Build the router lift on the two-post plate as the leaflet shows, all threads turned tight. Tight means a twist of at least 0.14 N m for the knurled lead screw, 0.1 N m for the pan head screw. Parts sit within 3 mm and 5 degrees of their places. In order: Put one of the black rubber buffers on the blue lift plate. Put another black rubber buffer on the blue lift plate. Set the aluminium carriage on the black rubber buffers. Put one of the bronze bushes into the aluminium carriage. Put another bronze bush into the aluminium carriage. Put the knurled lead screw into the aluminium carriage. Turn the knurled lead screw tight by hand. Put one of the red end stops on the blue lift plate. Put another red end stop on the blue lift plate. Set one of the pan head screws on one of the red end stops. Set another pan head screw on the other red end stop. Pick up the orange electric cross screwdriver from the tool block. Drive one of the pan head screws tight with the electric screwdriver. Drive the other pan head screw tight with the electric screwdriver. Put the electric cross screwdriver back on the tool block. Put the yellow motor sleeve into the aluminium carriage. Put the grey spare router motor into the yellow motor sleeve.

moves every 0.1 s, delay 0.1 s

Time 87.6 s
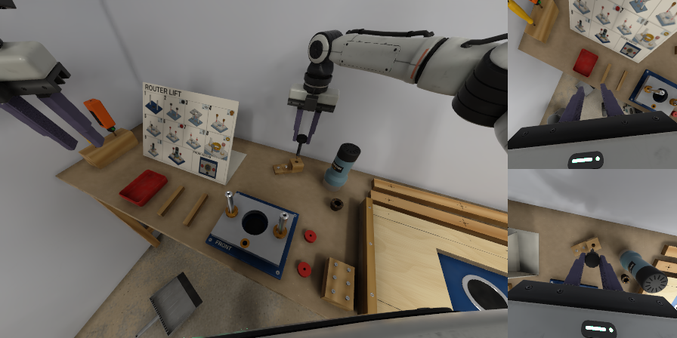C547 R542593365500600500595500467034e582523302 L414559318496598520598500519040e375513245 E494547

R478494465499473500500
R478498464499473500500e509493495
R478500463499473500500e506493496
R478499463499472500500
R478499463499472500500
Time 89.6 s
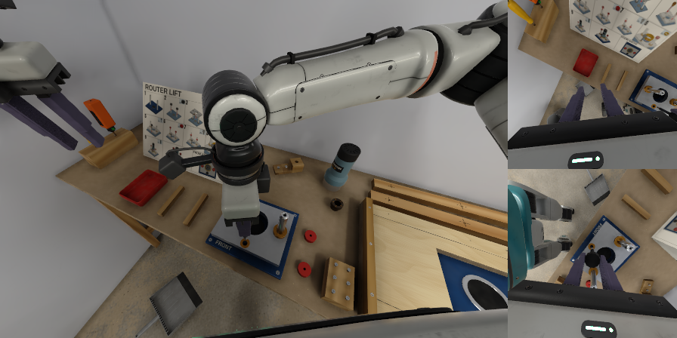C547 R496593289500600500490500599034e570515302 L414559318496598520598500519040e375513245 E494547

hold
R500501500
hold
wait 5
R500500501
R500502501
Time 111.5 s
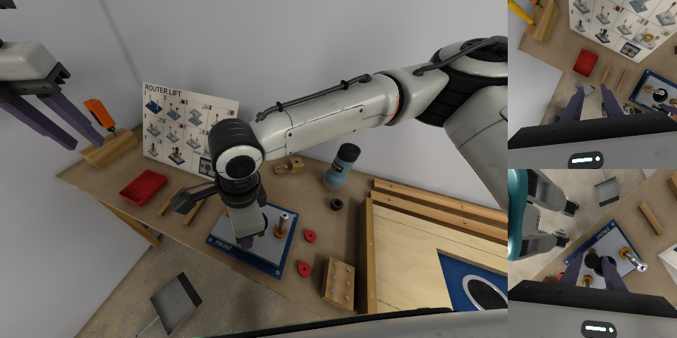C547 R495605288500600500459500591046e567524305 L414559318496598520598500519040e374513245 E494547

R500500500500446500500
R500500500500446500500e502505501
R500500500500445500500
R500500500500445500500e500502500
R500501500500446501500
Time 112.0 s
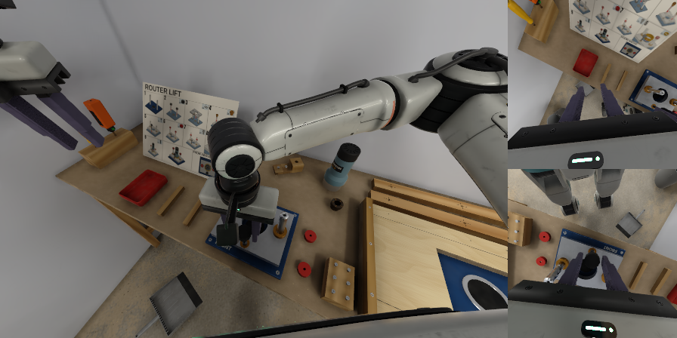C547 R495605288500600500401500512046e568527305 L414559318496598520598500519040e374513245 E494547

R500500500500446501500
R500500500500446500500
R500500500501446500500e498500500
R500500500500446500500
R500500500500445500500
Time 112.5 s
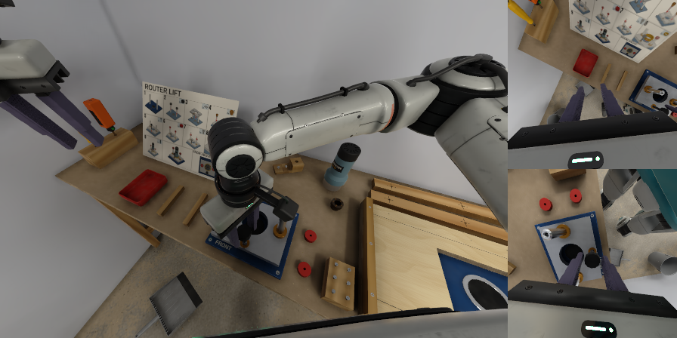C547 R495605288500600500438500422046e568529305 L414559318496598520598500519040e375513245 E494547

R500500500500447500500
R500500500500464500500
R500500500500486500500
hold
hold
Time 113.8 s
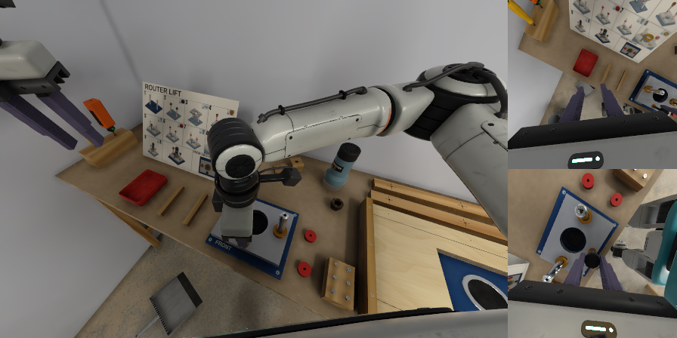C547 R495605288500600500491500400034e568531306 L414559318496598520598500519040e374513245 E494547

R500500500500547500500
R500500500500553500500e499493499
R500500500500554500500
R500500500500554500500
R500500500501555500500
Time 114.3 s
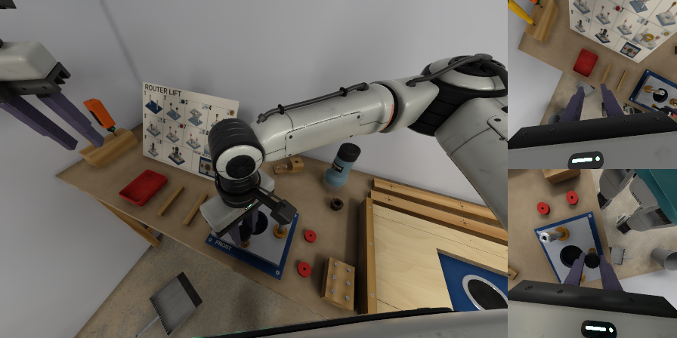C547 R495605288500600500419500441034e568529305 L414559318496598520598500519040e374513245 E494547

R500500500501555500500e497494499
R500500500500554500500
R500500500500554500500
R500500500500555500500e498495499
R500501500500555500500
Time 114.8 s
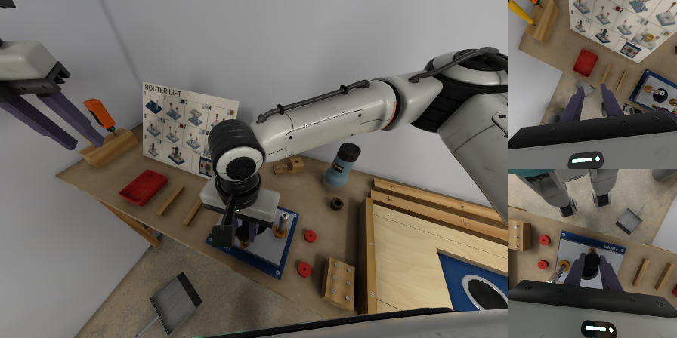C547 R495605288500600500413500549034e568526305 L414559318496598520598500519040e374513245 E494547

R500501500500554500500
R500501500500554500500e497494499
R500501500500554500500
R500501500500555500500
R500501500500555500500e499495499
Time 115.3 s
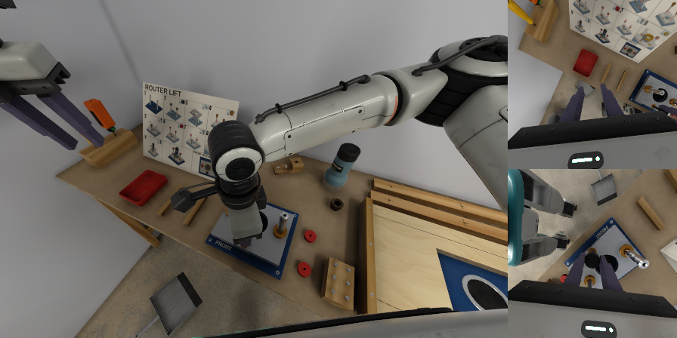C547 R495606289500600500486500599034e567524305 L414559318496598520598500519040e374513245 E494547

R500501500500554500500
R499501500500554500500e496492498
R500501500500555500500
R500501500500555500500
R500501500500554500500
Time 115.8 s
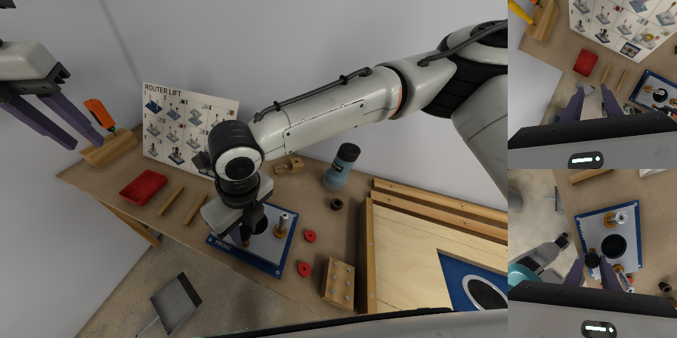C547 R495606288500600500578500562034e566521304 L414559318496598520598500519040e374513245 E494547

R500501500500554500500e497492498
R500501500500554500500
R500501500500554500500
R500501500500554500500e497491497
R500501500500555500500
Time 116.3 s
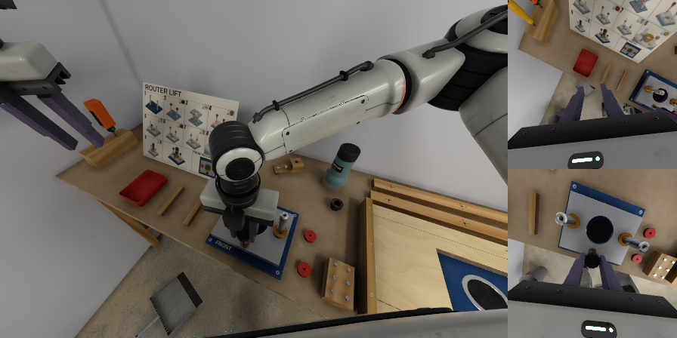C547 R495606288500600500590500456034e566516303 L414559318496598520598500519040e374513245 E494547

R500501500500555500500
R500501500500546500500e497491497
R500501500500525500500
hold
hold
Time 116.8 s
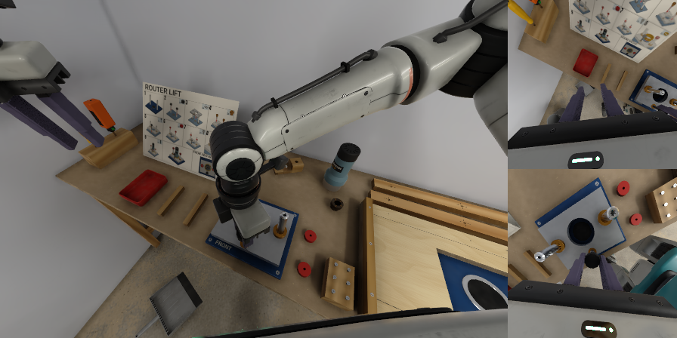C547 R495606288500600500546500411034e565512302 L414559318496598520598500519040e374513245 E494547

R500500500500499500512
hold
hold
hold
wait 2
R500500500500499500500
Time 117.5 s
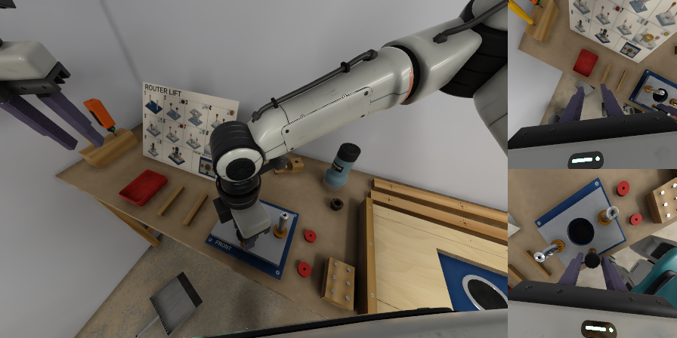C547 R495606288500600500547500412046e565512302 L414559318496598520598500519040e374513245 E494547

R500500500500482500500
R500500501500460500500
R500500501500449500500
R500500500500446500500e501508502
R500500500500445500500
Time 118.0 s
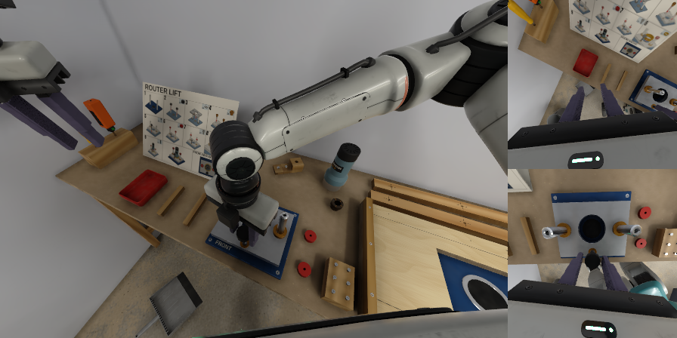C547 R495606288500600499588500453046e566516303 L414559318496598520598500519040e374513245 E494547

R499500500500445500500
R500501500500446500500e500506502
R500501500500446500500
R500500500501446500500
R500500500501446500500
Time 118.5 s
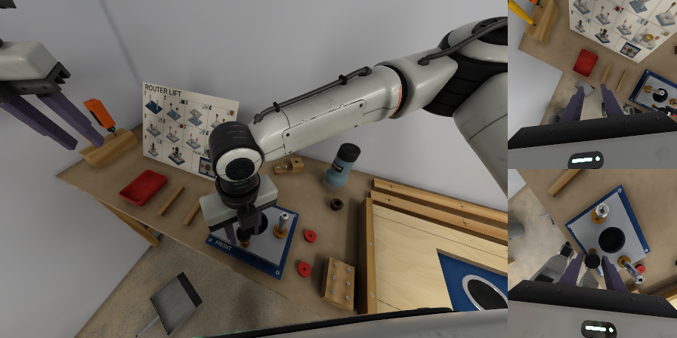C547 R495606289500600500586500552046e566520304 L414559318496598520598500519040e374513245 E494547

R500500499500446500500e501505501
R500500500500446500500
R500500501500446500500
R500500500500445500500e501505501
R500500500500445500500
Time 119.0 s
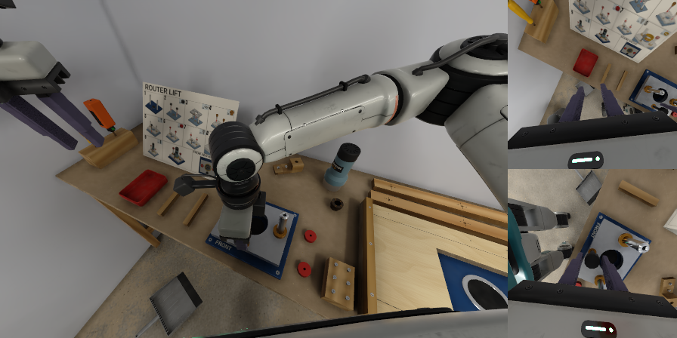C547 R495606288500600500489500599046e567524305 L414559318496598520598500519040e374513245 E494547

R500500500500446500500
R500500500500446500500e502505501
R500500500500446501500
R500500500501446501500e501502500
R500500500501446500500
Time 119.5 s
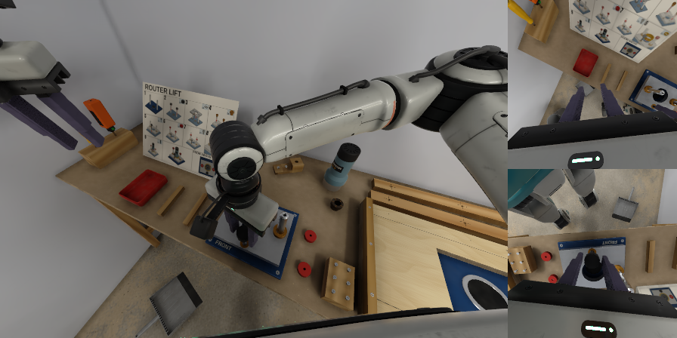C547 R495606288499600500409499543046e568527305 L414559318496598520598500519040e374513245 E494547

R500500500500445500500
R500500500500445500500
R500500500500446500500e499501500
R500500500500446500500
R500500500500446500500
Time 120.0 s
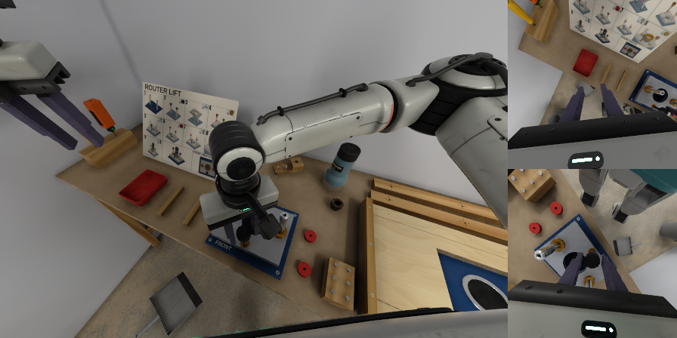C547 R495606289500600500412500453046e568528305 L414559318496598520598500519040e374513245 E494547

R500500500500446500500
R500500500500446501500e500502500
R500500500500447501500
R500500500500464500500
R500500500500486500500
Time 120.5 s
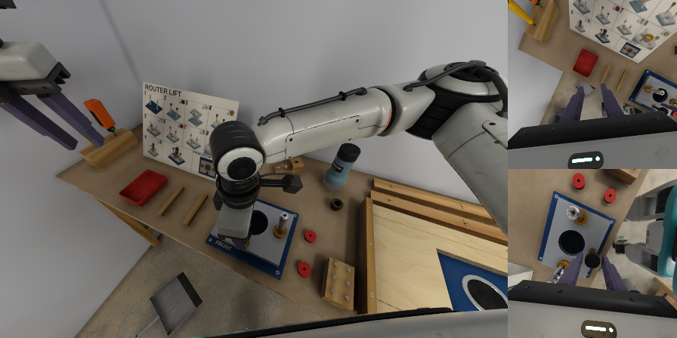C547 R495606288500600499494499400046e568531306 L414559318496598520598500519040e374513245 E494547

R500500500
R500500500500500500500
hold
R500500500500500500460
R500500500500500500460
R500500500500500500460
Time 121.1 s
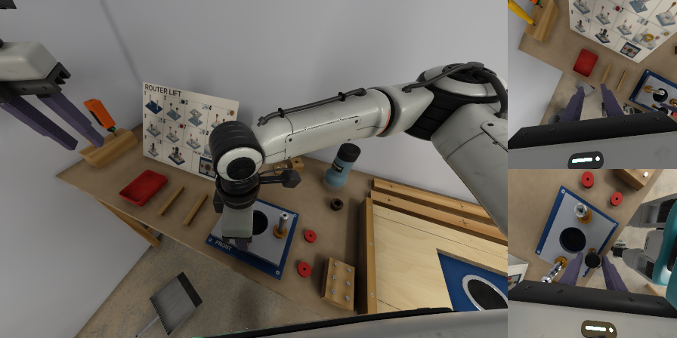C547 R495606288500600499496499400041e568531306 L414559318496598520598500519040e374513245 E494547

R500500500500500500460
R500500500500502500500
R500500500500519500500
R500500500500540500500
R500500500500551499500e500495500
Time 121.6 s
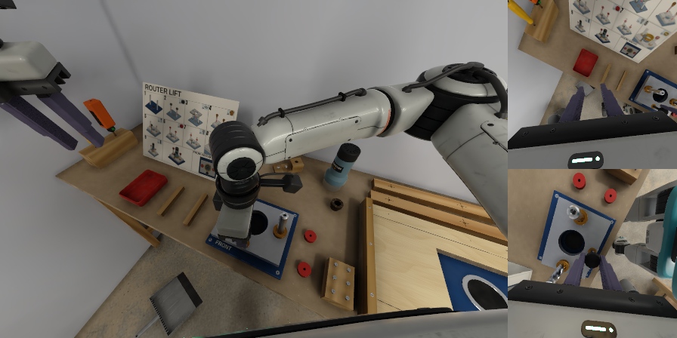C547 R495606288500600499467499406034e568531306 L414559318496598520598500519040e374513245 E494547

R500500500500554499500
R500500500500554499500
R500500500500554500500e499495499
R500500500500554500500
R500500500500554499500
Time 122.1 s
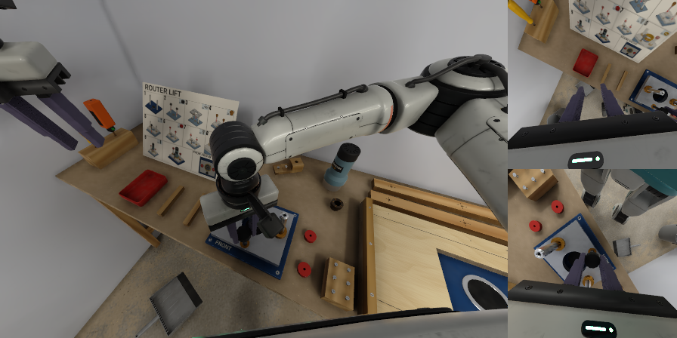C547 R495606289500600499405499469034e568529305 L414559318496598520598500519040e374513245 E494547

R500500500500554499500e497493499
R500500499500554499500
R499500499499555499500
R499500500499554499500
R499500500499554499500e499494500
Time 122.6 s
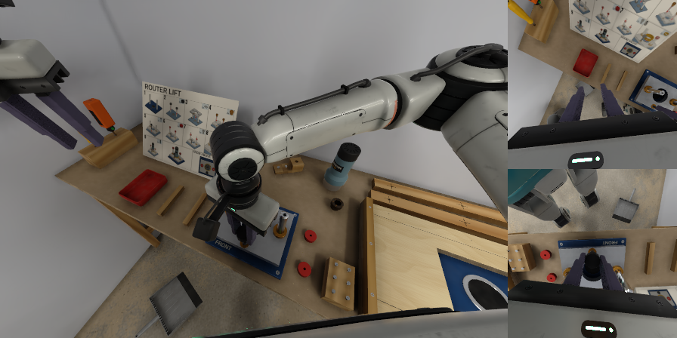C547 R495606289499600500431500572034e568526305 L414558318496598520598500519040e374513245 E494547

R499500500499554499500
R499500500499554499500
R499500500499555500500e499496499
R499500500499555500500
R499500500499554500500e500494499
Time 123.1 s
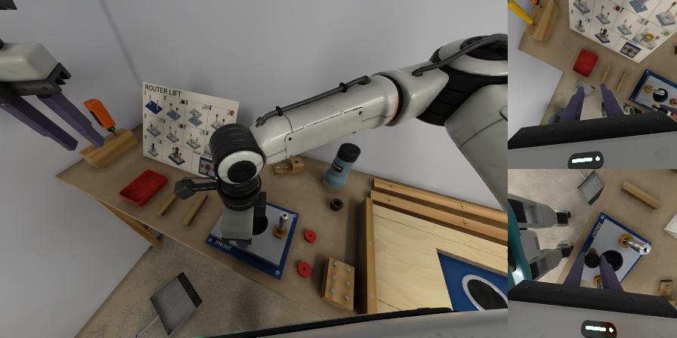C547 R495607288500600500516500599034e567524305 L414559318496598520598500519040e374513245 E494547

R499500500499554500500
R499500500499554500500e498492498
R499500500499554501500
R499500500499554501500
R499500501499554500500
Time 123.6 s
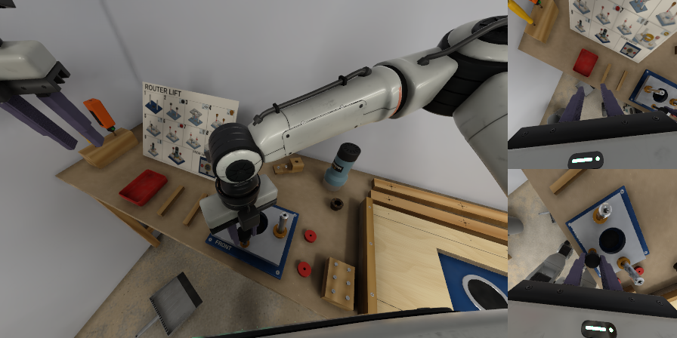C547 R495607288500600500596500528034e566519304 L414559318496598520598500519040e375513245 E494547

R499500501500555500500e499491498
R499500501500555500500
R500500501500554500500
R500500501500555500500e498490497
R499500500500555500500
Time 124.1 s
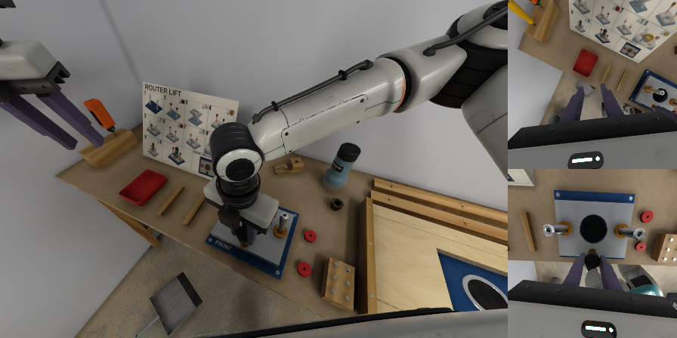C547 R495607288500600499581499442035e565516303 L414559318496598520598500519040e374513245 E494547

R499500500500538500500
R499500500500516500500
hold
hold
R500500501500502500512
hold
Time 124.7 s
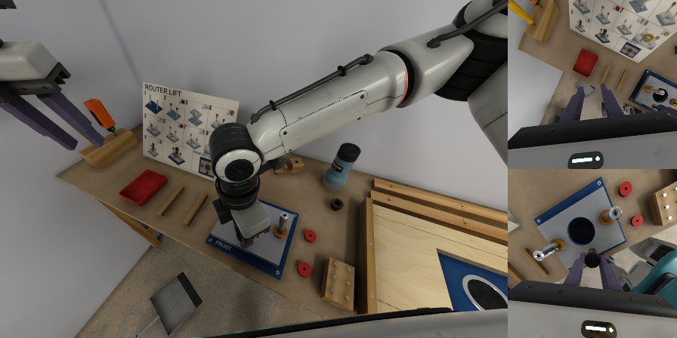C547 R495607288500600499550499413034e564514302 L414559318496598520598500519040e374513245 E494547

hold
hold
hold
hold
R500493499500500500506
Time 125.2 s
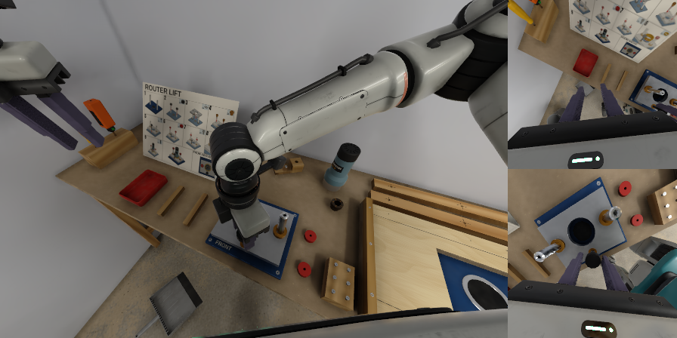C547 R495607289500600499548499412046e565514302 L414559318496598520598500519040e374513245 E494547

R501484499500499500500
R502476499501494500500
R503473499501487500500
R506481499500480499500
R507491499500475499500
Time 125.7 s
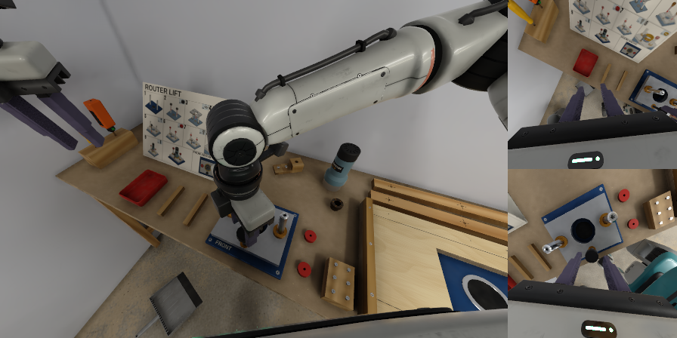C547 R496598288500600500557500418052e567510300 L414559318496598520598500519040e374513245 E494547

R507496498501473499500
R507497498501472499500e505499499
R507497498501472499500
R507496498501473499500
R507497498501473499500
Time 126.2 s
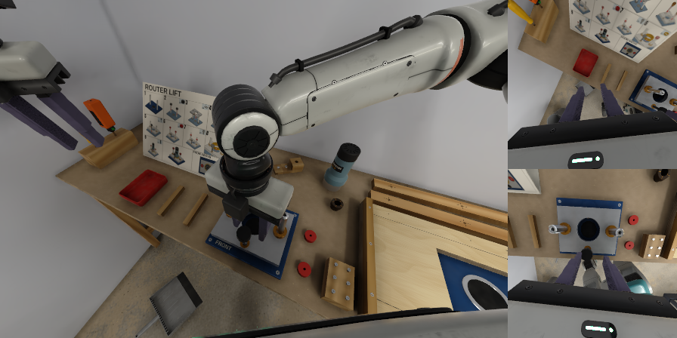C547 R500594287501600502592500460052e572510300 L414559318496598520598500519040e374513245 E494547

R507497498502473500500
R507496498502473500500
R507496498501473500500
R507497498501473500500
R507497498501473500500
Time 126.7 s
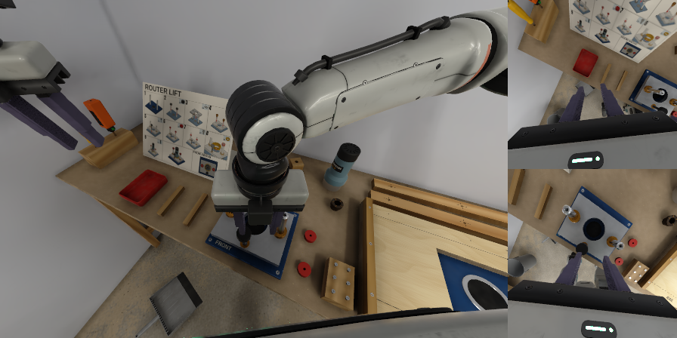C547 R504592286499600505599500511052e577513300 L414559318496598520598500519040e374513245 E494547

R506496498501472500500e511501498
R506497498501472501500
R507497498501473501500
R507497498501473501500
R506497497501473501500
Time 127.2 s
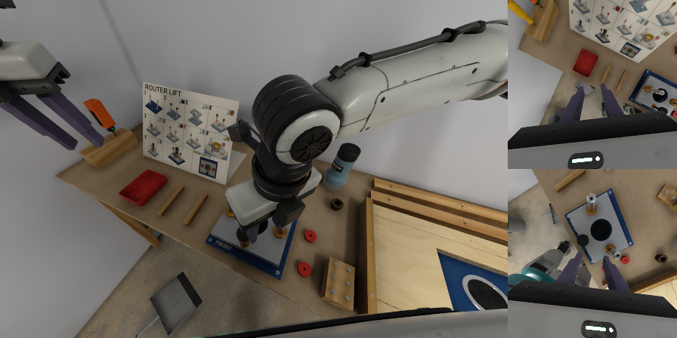C547 R507590285495600506583501555052e583514299 L414559318496598520598500519040e374513245 E494547

R506498497501473501500
R506499497501472501500
R507499497501472501500e513505496
R507499497501473501500
R506500497501473501500
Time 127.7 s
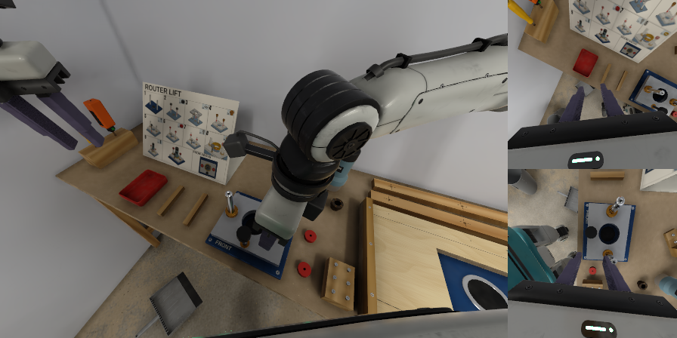C547 R511589283490599504544501590052e591518298 L414559318496598520598500519040e374513245 E494547

R506500497500473501500
R507500497500472502500
R507500497500472502500
R507501496500473501500
R507503496500473501500e508507497
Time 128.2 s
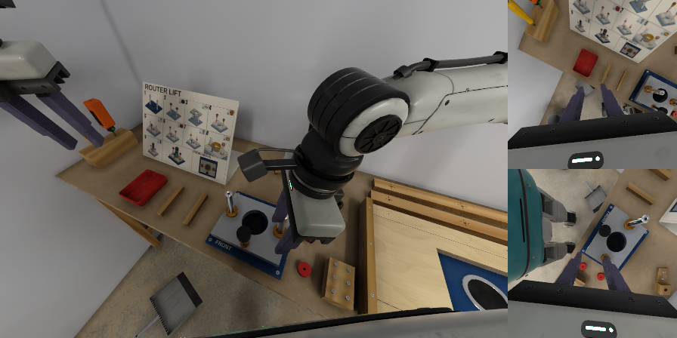C547 R514589282486599498493501600052e598524296 L414559318496598520598500519040e374513245 E494547

R507505496500473501500e509507497
R507507497499473501500e507510498
R507510497499473501500e506513499
R507510497499473501500e506511499
R508510496500473501500
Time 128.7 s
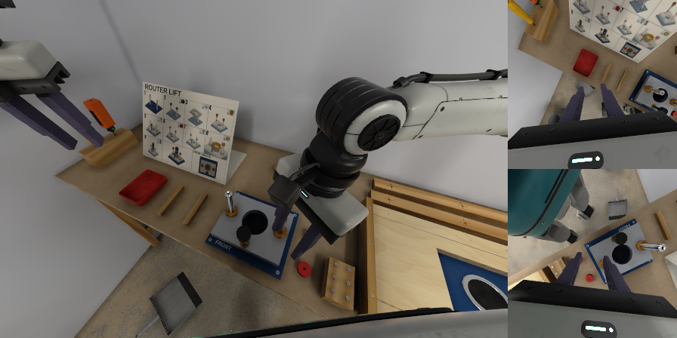C547 R519593279487599489441501581052e602530294 L414559318496598520598500519040e375513245 E494547

R508510496499473501500
R508510496499473501500
R508510497499473501500
R508510497499473501500
R508511497499473501500
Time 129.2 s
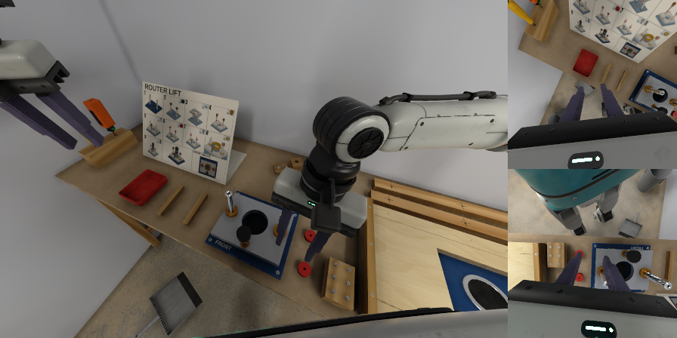C547 R523598278493598482409501541052e603536294 L414559318496598520598500519040e375513245 E494547

R508511497499473500500e496505503
R509510497499473500500e494504503
R509510497499473500500e496505503
R509510497499473500500e495505503
R509510498499473500500
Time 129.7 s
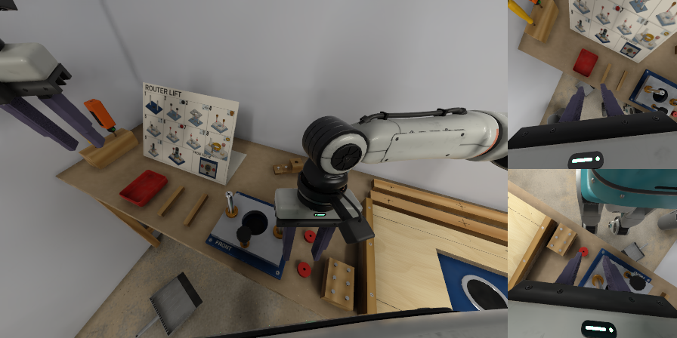C547 R527604276502598478400501495052e601539295 L414559318496598520598500519040e374513245 E494547

R509510498499473500500
R508509498499475499500
R505505499499485499500
R502502500499495500500
hold
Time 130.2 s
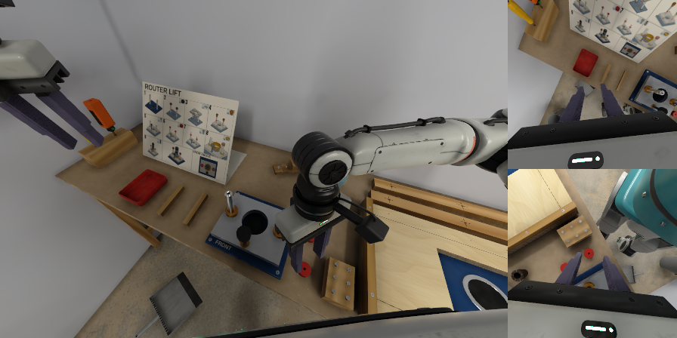C547 R532608275512597479412501452052e599541297 L414559318496598520598500519040e375513245 E494547

hold
R503504499500489500500
R507509498500478499500
R508514498499475499500
R507517499499478499500
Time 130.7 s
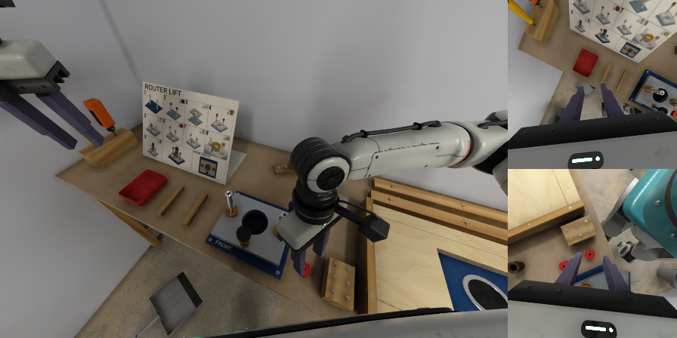C547 R533610275516597481421501439052e597543298 L414559318496598520598500519040e375513245 E494547

R505518500500486500500
R502516500500494500500
R500509500
R500503500
hold
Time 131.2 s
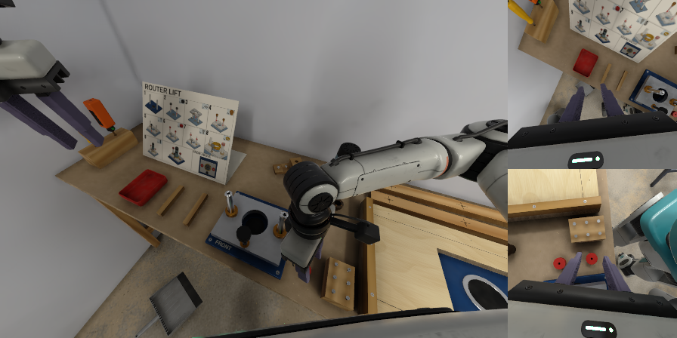C547 R535618274520597484437500422052e595547298 L414559318496598520598500519040e374513245 E494547

R500500500500500500500
hold
hold
R499505500
R499511501
R499518501e499506500
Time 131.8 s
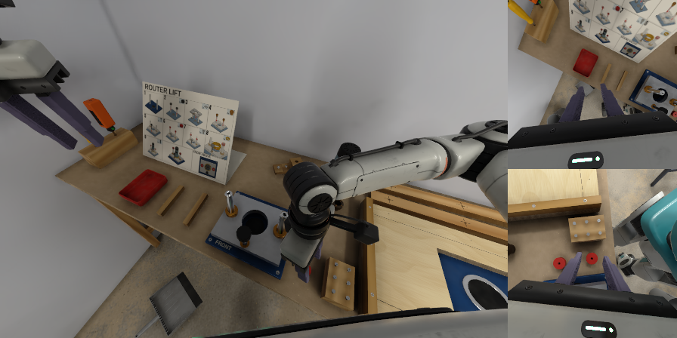C547 R535619274520597484437500422052e595548298 L414559318496598520598500519040e375513245 E494547

R499523500
R499520500
R500514500
R500507500
hold
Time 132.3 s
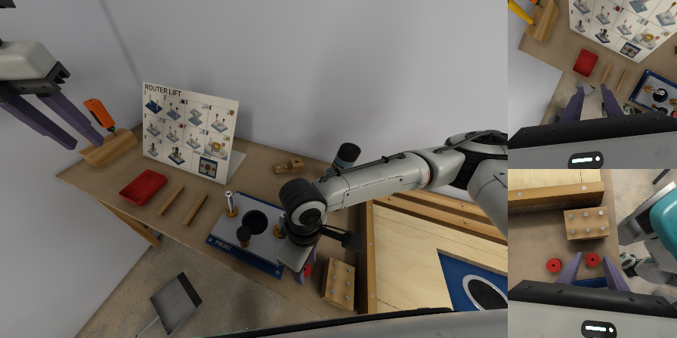C547 R535629275521596484437500422052e594552298 L414559318496598520598500519040e375513245 E494547

hold
R500499500500500501460
R500499500500500501460
R500500500500500500460
hold
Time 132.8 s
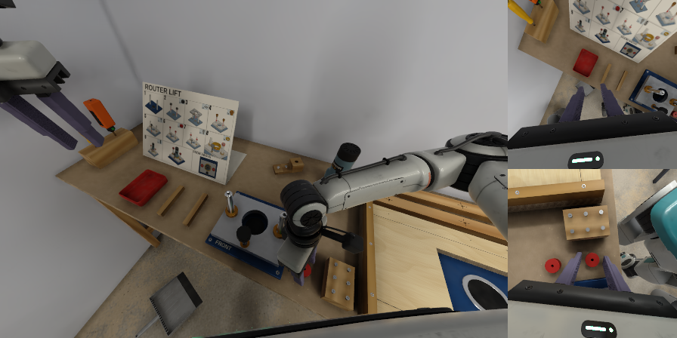C547 R535630275520597484437500422049e595553298 L414559318496598520598500519040e374513245 E494547

R500500500500500500462
hold
R500499500
R500493500
R500485500
R500472501
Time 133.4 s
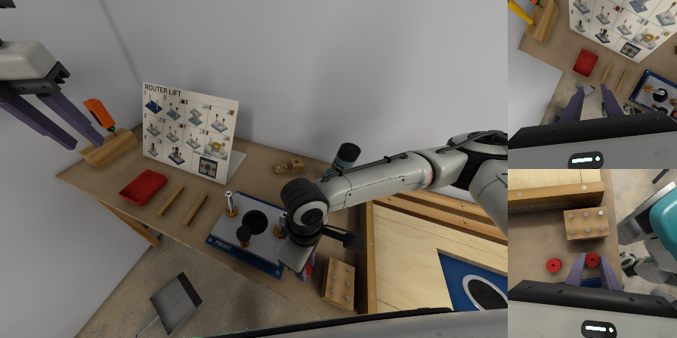C547 R535626275520597484437500422033e595551298 L414559318496598520598500519040e375513245 E494547

R498460502
R495456507
R491456512
R488456517
R486457519e488470505
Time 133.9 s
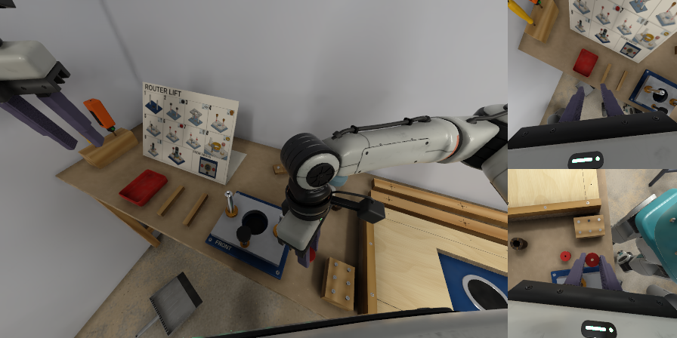C547 R532605279519597484437500422033e594541299 L414559318496598520598500519040e374513245 E494547

R485459521e486462503
R483464524e483469503
R480477528e481480504
R479491529e481482503
R486504520e487490502
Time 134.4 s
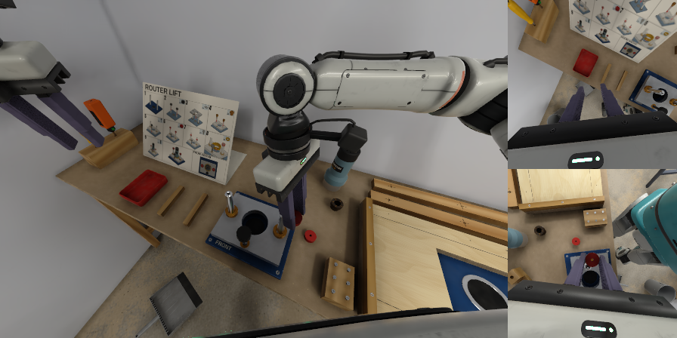C547 R521588293520597483437499422033e583524302 L414559318496598520598500519040e374513245 E494547

R494511508
R499509502
R501504500
hold
hold
